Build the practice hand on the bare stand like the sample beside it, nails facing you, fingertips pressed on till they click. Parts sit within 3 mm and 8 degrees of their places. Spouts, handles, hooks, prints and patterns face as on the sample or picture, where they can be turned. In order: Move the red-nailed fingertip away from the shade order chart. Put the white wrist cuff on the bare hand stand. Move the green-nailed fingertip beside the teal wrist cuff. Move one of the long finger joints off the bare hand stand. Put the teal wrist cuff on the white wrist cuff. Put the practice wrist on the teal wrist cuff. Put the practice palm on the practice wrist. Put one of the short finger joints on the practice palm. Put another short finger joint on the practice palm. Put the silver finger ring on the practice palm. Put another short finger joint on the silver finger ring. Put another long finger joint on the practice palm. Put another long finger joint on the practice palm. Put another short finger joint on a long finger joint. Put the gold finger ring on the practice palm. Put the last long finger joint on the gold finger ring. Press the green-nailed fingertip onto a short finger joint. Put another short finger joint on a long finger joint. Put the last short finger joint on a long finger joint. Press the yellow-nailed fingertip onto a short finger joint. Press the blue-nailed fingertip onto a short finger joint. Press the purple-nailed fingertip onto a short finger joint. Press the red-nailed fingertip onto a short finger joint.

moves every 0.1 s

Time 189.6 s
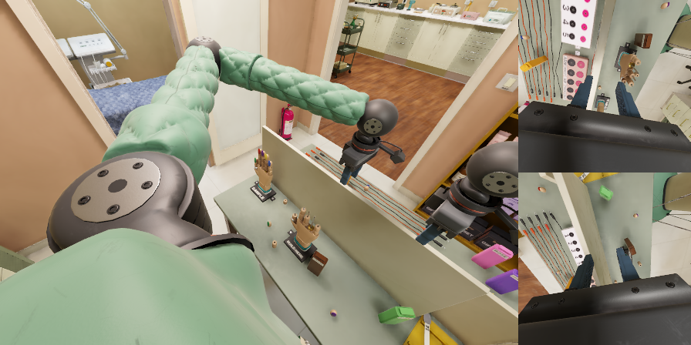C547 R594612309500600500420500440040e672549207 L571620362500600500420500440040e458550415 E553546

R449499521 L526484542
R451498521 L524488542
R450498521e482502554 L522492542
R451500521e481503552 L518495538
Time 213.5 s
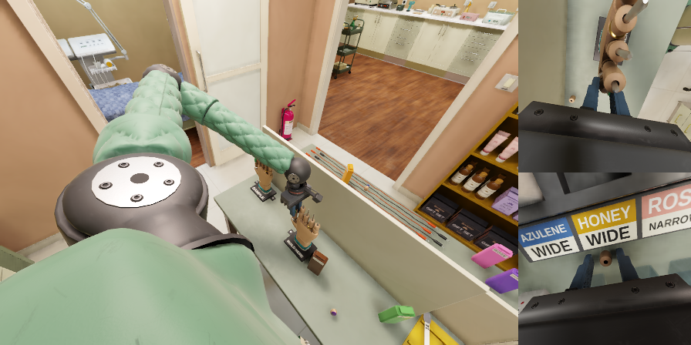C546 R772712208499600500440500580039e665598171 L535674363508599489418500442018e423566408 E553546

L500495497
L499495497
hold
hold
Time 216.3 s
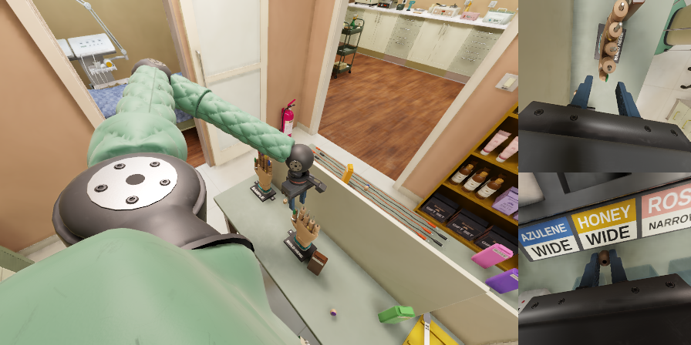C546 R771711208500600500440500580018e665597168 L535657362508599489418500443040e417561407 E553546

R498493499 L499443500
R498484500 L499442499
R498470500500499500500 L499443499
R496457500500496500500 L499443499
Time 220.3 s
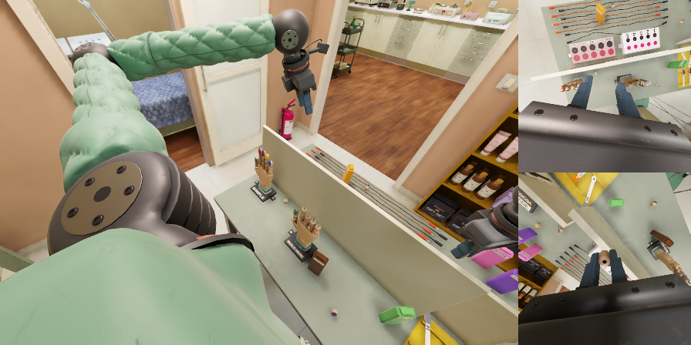C547 R620622301501600500401501485018e674552190 L536581398534594508524500403040e392549393 E553546

R451498528500492501500e494501559 L499556499501490498500
R451499528500492500500 L499556499501490498500
R452498528501492500500 L500554499501490498500
R451498528501492500500 L500554499501489498500
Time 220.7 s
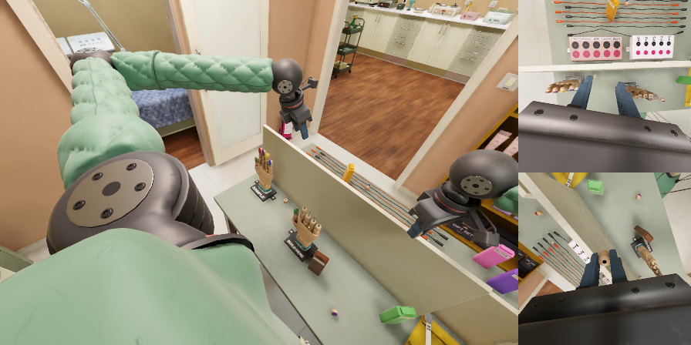C547 R597621315500600500404500472018e671551214 L537608398535592515540500409040e391552392 E553546

R451499528500492500500 L499555499501489498500
R452499528500492500500 L499554499501490498500
R451498528501492501500e478503556 L500555499502490498500e517504511
R452498527501492501500 L500554499502490498500e520505512
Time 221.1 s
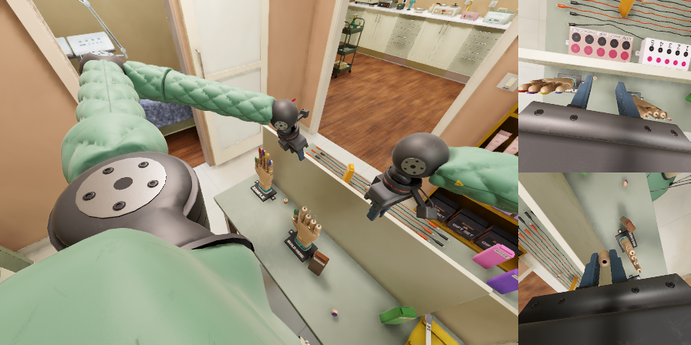C547 R575621327500600500408500460018e663553238 L537633398534591522555500416040e395554394 E553546

R453501527500492500500 L500553498501493499500e522507513
R453508527500492500500 L499555498e523509513
R457517525501492500500 L499554499500499500500e526509513
R463529521501492500500 L499554499
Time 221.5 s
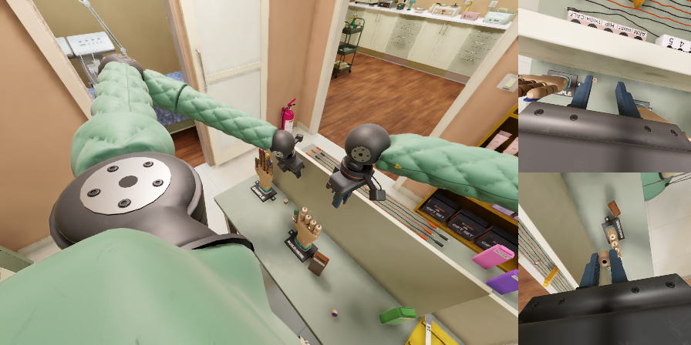C547 R556626339500600499414500450018e651556258 L537658398534591525560500420040e403557398 E553546

R473539514501492500500 L500555497
R484545507501492501500 L500556497
R494540502501494501500 L500553498
R499529499 L500550498
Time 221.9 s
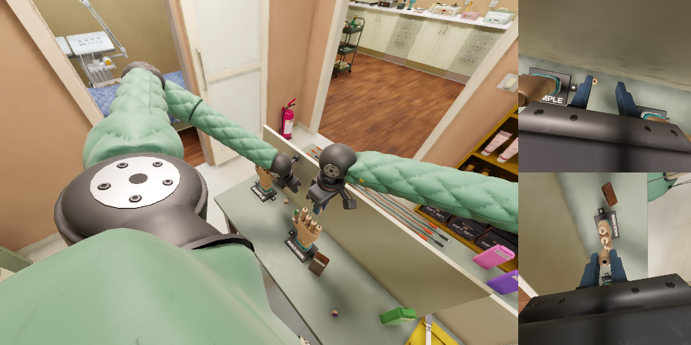C547 R548644344500600500420500440018e645566265 L537683398534591525560500420040e414564402 E553546

R500516498 L499541498e524515508
R499505498 L499529498e521512506
L499515499e514507504
L499505499
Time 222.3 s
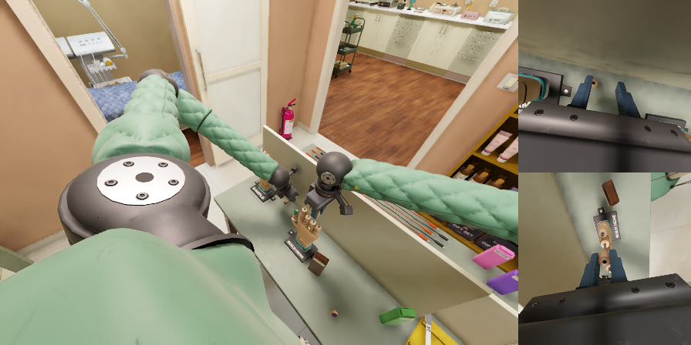C547 R548648344500600500420500440018e644569266 L536697398534591525560500420040e420569405 E553546

hold
hold
hold
hold
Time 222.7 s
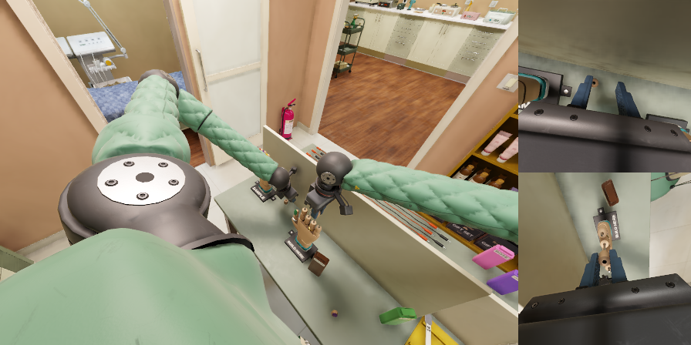C547 R548648344500600500420500440018e644569266 L537697398534591525560500420040e421569405 E553546

L500498498
hold
L500497498
hold
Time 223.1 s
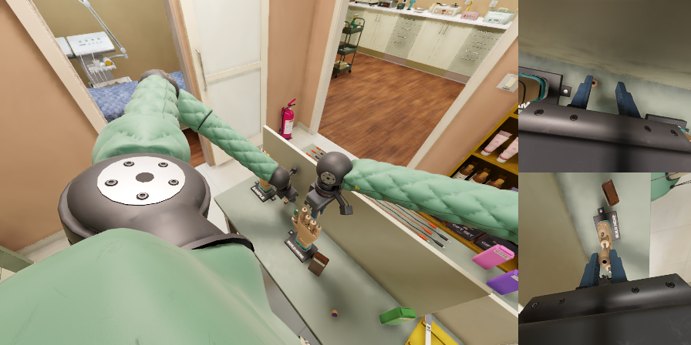C547 R548648344500600500420500440018e644569266 L537697398534591525560500420040e421569405 E553546

L500498498
hold
R500499498 L499500499
R500503498 L497503501
R499506498 L495508504
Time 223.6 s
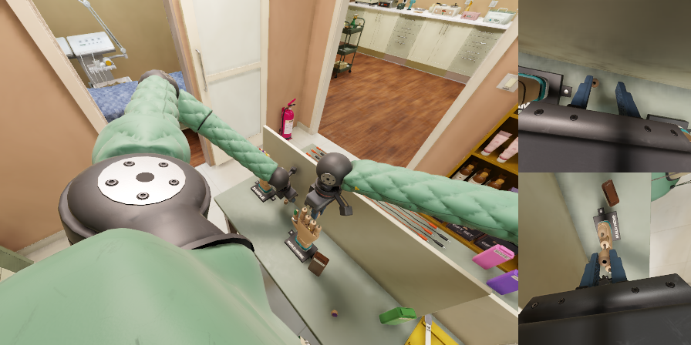C547 R548650344500600500420500440018e644570266 L536698398534591525560500420040e420570405 E553546

R499508498 L493514507
R499509499 L492517508
R500513499 L495517504
R500517498 L498517500
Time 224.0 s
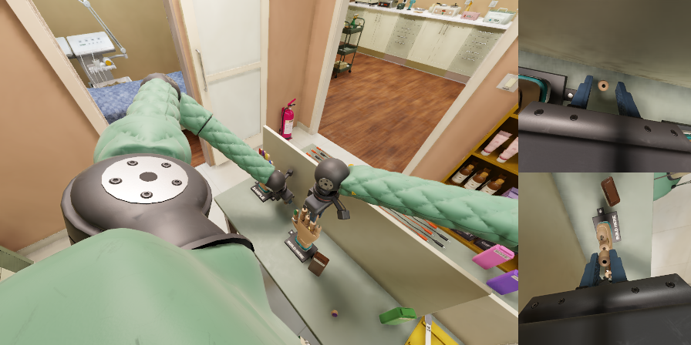C547 R548655344500600500420500440018e644572266 L534706401534591525560500420040e421572405 E553546

R500516498 L500515499
R500510498 L500510499
R499504498 L500504498
hold
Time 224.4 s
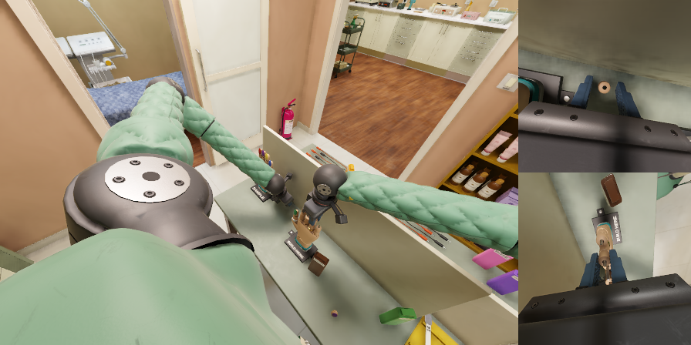C547 R548659344500600500420500440018e643576266 L534710401533591525560500420040e423575405 E553546

hold
L499499499
hold
hold
R500499499500500500522 L500498498500500500460
